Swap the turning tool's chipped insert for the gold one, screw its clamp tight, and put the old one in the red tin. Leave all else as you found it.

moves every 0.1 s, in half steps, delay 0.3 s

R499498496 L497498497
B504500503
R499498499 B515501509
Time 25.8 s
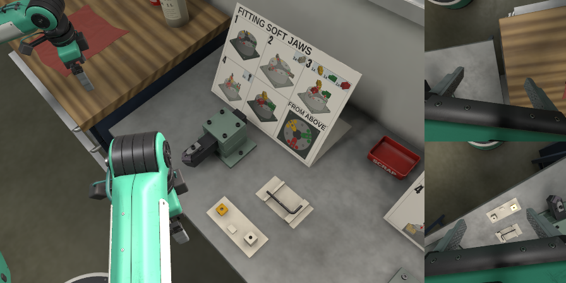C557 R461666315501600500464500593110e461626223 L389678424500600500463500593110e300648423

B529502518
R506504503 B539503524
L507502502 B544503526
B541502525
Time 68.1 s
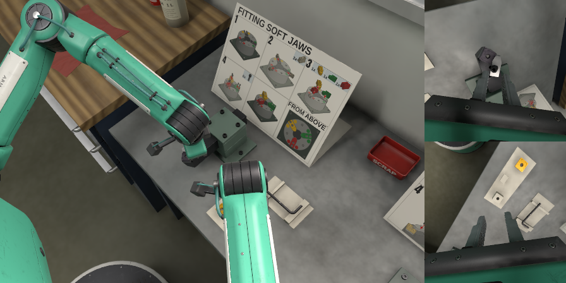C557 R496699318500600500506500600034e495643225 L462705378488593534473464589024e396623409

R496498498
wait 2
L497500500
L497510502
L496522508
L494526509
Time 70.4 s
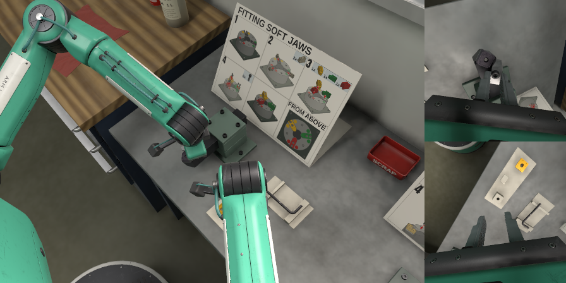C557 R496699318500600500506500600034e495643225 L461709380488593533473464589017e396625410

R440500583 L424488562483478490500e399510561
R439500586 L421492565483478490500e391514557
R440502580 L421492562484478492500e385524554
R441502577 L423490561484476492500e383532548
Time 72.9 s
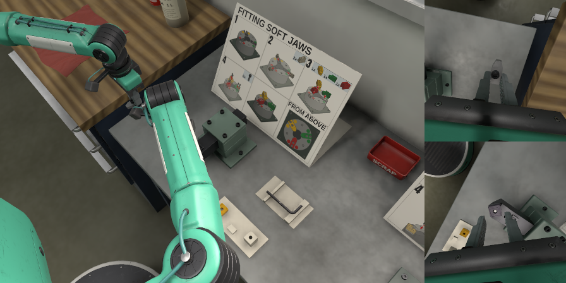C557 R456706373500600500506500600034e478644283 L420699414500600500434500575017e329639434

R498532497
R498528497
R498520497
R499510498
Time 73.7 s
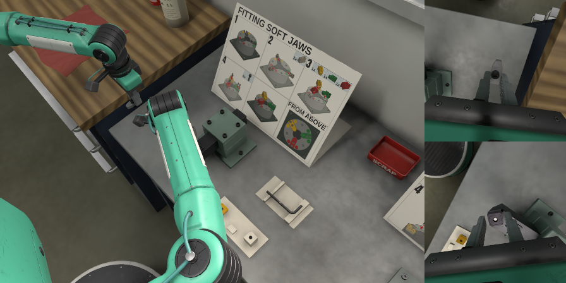C557 R456714373500600500506500600034e478649283 L420699414500600500434500575017e329639434

R499498498
hold
hold
R500490497
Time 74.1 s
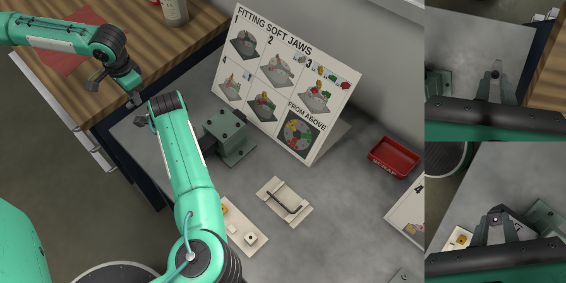C557 R456714373500600500506500600025e479649283 L420699414500600500434500575017e329639434

R501480494
R506468485500506500500
R516466471500514500500
R530484447500526500500e523480455
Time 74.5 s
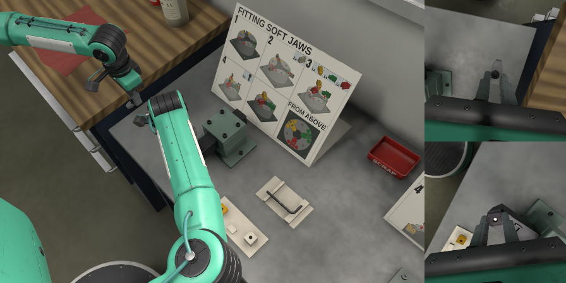C557 R456714373500600500506500600025e478648283 L420699414500600500434500575017e329639434

R543504427500534500500
R545514421500538500500 L500498497500498500500
R545516421498538501500
R547516422500538500500
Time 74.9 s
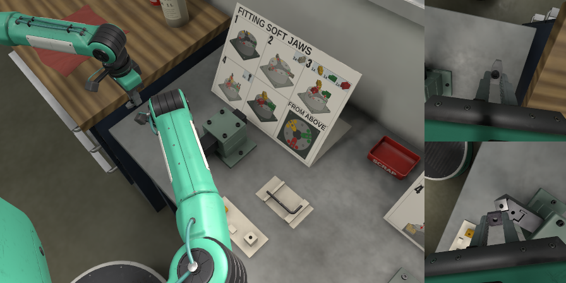C557 R460709367501600500517500599025e482644277 L420699414500600500434500575017e329639434

R547516422500538500500
R545516421498538501500 L498496497
R544516422498538501500
R540518430500538500500
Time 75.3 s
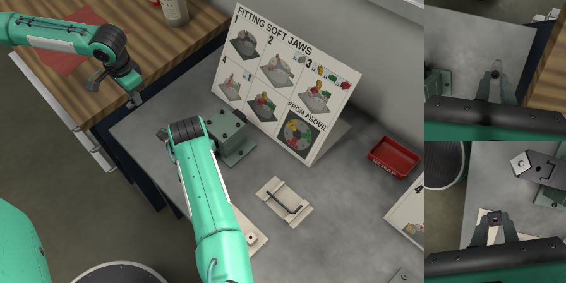C557 R470712351500600500544500590025e489644260 L420699414500600500433500574017e329639434

R535524441499534498500e510504447
R526550455499522498500e509520466
R518574467500510500500e508534481
R508566481
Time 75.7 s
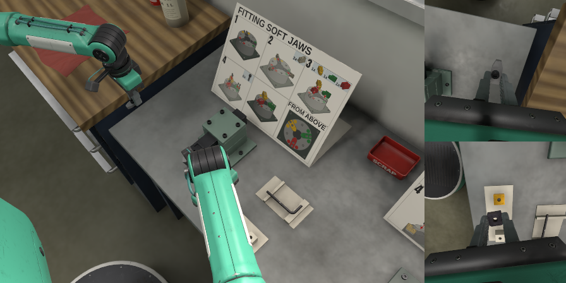C557 R480716335500600500568500573025e494645244 L420699414500600500433500574017e329640434

R502540493
R498518497
R498508497
hold
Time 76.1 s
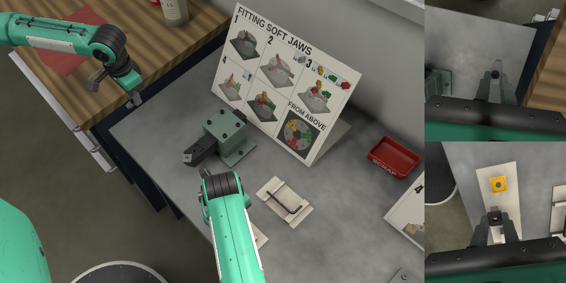C557 R484729328500600500575500566025e496650239 L420699414500600500433500574017e329640434

R500500497
hold
R499498498
hold
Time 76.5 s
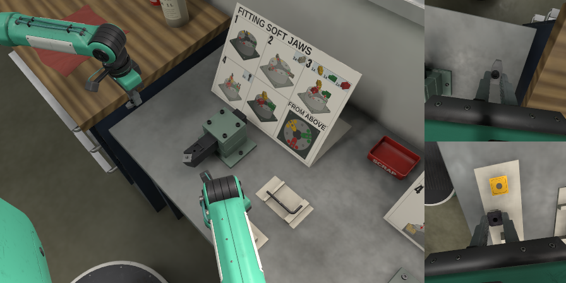C557 R484732328500600500575500566025e496652239 L420699414500600500433500574017e329640434

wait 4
R497498500500500500510
hold
hold
R499498496
R499486496
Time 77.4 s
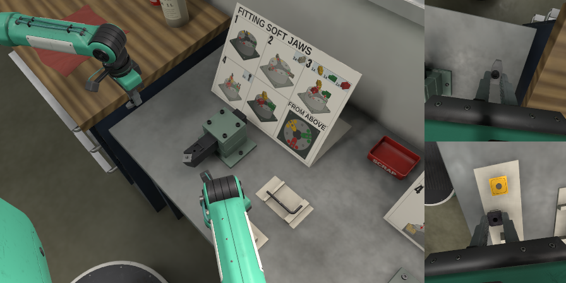C557 R484733328500600500575500566026e496652239 L420699414500600500433500574017e329640434

R499466498
R492458513
R483468530
R476480548
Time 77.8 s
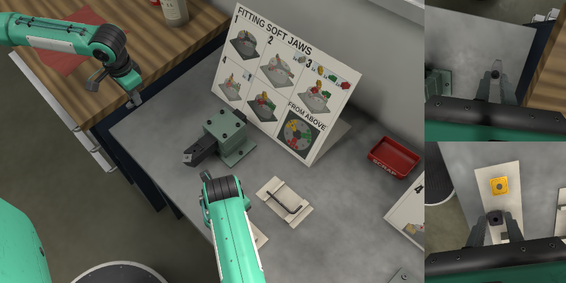C557 R484732328500600500575500566035e496651239 L420699414500600500433500574017e329640434

R471486557
R475492546
R487496522
hold
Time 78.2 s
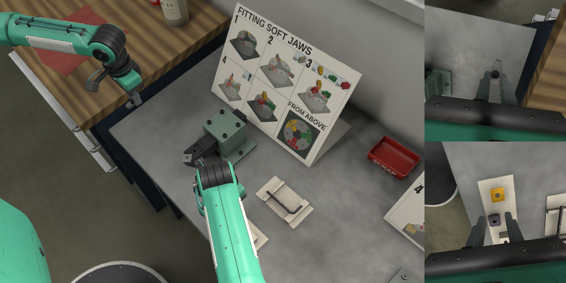C557 R481725334500600500575500566035e494649245 L420699414500600500433500574017e329640434

hold
R499498496
hold
R499500498
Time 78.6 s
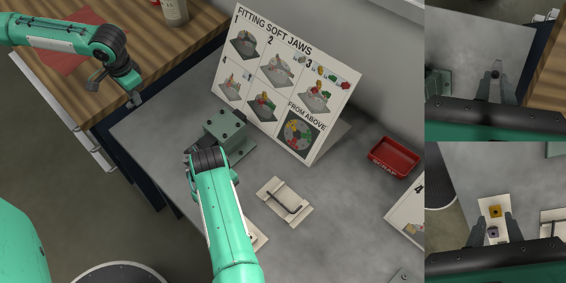C557 R478724341500600500575500566035e493649251 L420699414500600500433500574017e329640434

R499514498
R499528498
R500532497
R500530497
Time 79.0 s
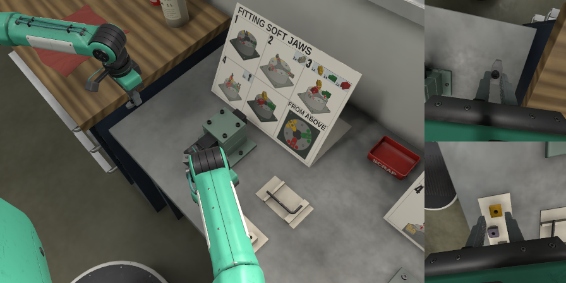C557 R478724341500600500575500566035e493649251 L420699414500600500433500574017e329640434

R499520498
R499510498
hold
hold
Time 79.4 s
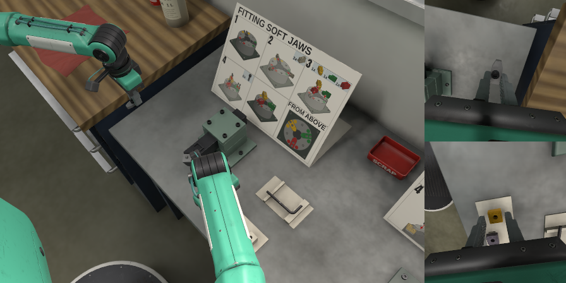C557 R478730341500600500575500566035e493653252 L420699414500600500433500574017e329640434

R499498496500500500465
hold
R499498498
hold
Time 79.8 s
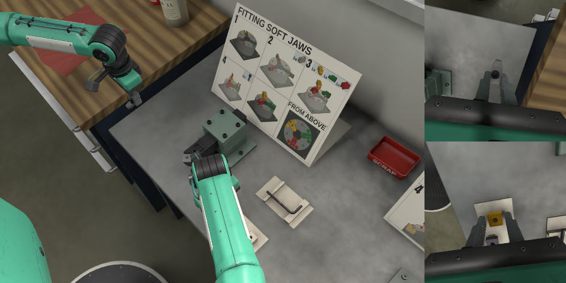C557 R478732341500600500575500566035e493653252 L420699414500600500433500574017e329640434

R499496498
R499488498
R497474500e497482502
R488446511
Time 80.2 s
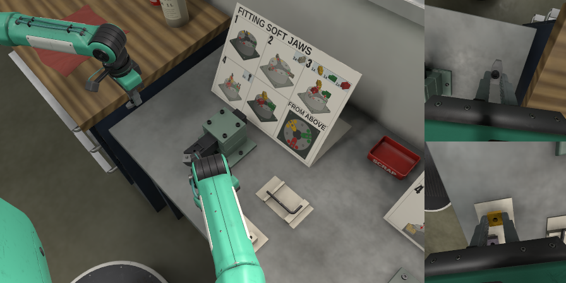C557 R478732341500600499575500566025e493653253 L420699414500600500433500574017e329640434

R479422526
R474412535
R472416539500498500500
R472432539500494500500
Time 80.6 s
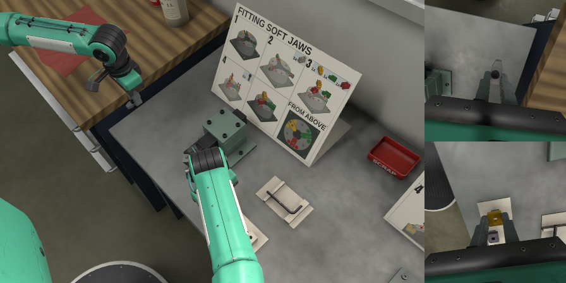C557 R477727342500600500575500566025e493649253 L420699414500600500433500574017e329640434

R472452539500488500500
R474470535502478499500
R479484528502468499500
R479490526501464502500
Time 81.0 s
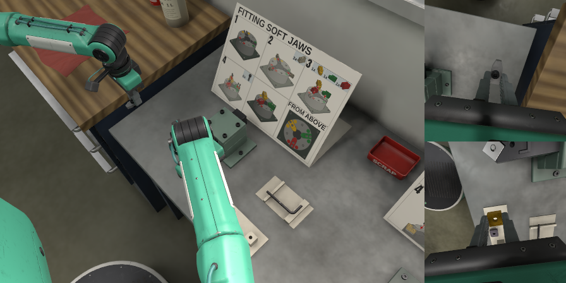C557 R470708352500600499573501568025e489642260 L420699414500600500433500574017e329640434

R478494527501464502500
R477498530502466499500
R477500532502466499500
R476500531500464500500
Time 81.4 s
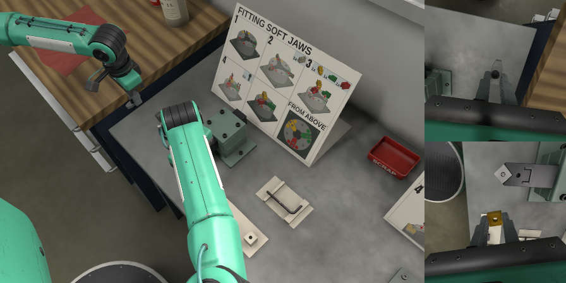C557 R466705359500600500555500583025e486641267 L420699414500600500433500574017e329640434

R476502531500464500500
R476502531502464499500e480506537
R479504528503466500500e482508533
R482508523501474502500
